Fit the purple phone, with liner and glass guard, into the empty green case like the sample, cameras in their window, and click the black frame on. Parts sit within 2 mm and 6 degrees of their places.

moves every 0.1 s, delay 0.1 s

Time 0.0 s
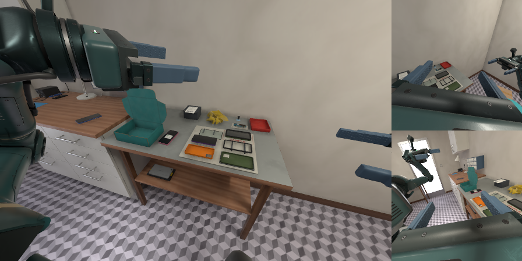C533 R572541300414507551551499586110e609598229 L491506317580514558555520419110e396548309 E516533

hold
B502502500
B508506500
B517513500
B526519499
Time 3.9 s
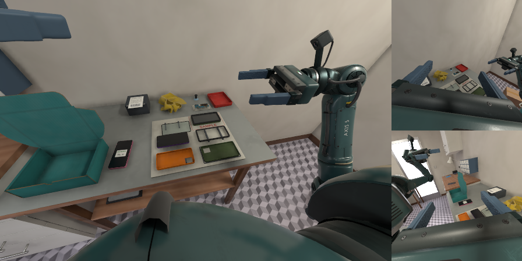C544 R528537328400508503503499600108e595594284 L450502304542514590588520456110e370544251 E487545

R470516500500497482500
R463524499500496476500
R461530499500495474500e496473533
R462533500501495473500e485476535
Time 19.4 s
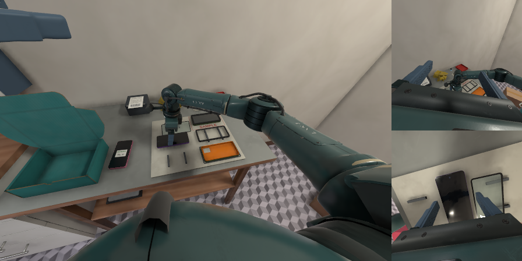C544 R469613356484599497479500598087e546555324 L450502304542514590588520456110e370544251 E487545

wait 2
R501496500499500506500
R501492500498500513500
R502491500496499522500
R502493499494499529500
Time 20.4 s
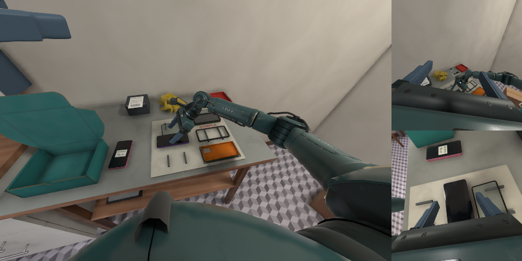C544 R470610355436575486477499597087e568569319 L450502304542514590588520456110e370544251 E487545

R501503500497500513500
R500504500499500507500
hold
R500502499
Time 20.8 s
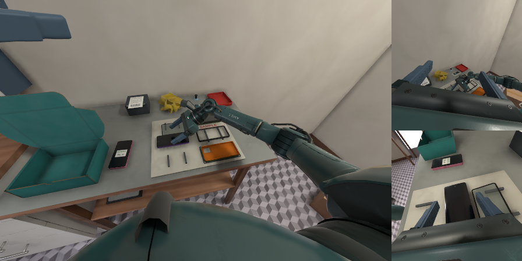C544 R471611355421559483478499597087e571576314 L450502304542514590588520456110e370544251 E487545

hold
hold
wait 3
R499506499499500500500
R498512499498500500500
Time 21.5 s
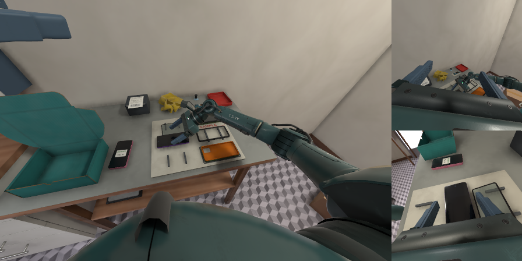C544 R471611354421559482478499597087e571577314 L450502304542514590588520456110e370544251 E487545

R498513499
R499509499
R500505500
R500503500
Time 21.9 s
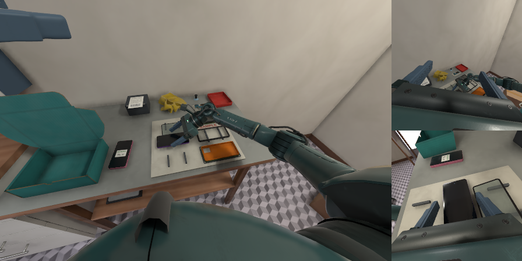C544 R470615354421558481477501597087e570578313 L450502304542514590588520456110e370544251 E487545

hold
hold
R500500500500500500496
hold
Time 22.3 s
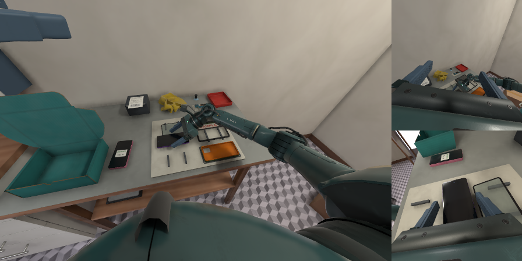C544 R470616354421558481477501597087e570579313 L450502304542514590588520456110e370544251 E487545

R500500500500500500496
hold
R500499500500500500496
hold
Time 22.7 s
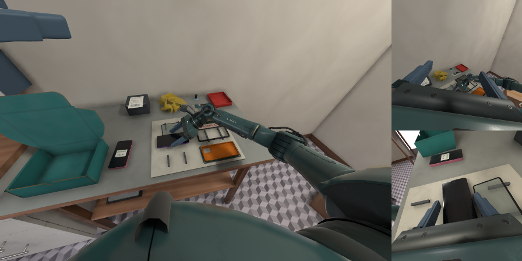C544 R470616354421558481477501597079e570579313 L450502304542514590588520456110e370544251 E487545

R500500500500500500496
hold
R500500500500500500496
hold
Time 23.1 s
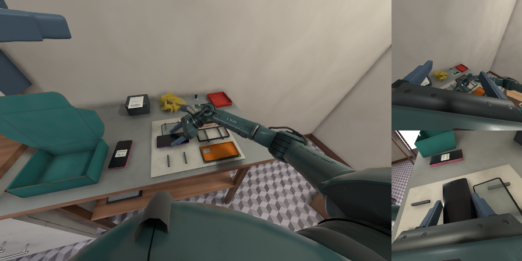C544 R470616354421558481477501597072e570579313 L450502304542514590588520456110e370544251 E487545

R500500500500500500496
R500498500
R500496500
R500492500500500500505
R500490500
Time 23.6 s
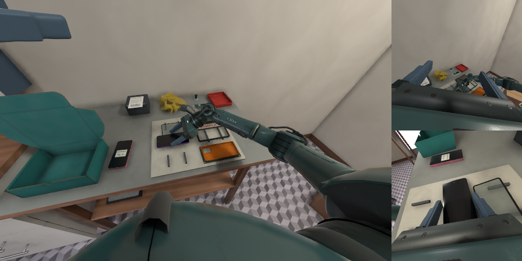C544 R470616354421558481477501597071e570578313 L450502304542514590588520456110e370544250 E487545

R500491500
R500493500
hold
hold
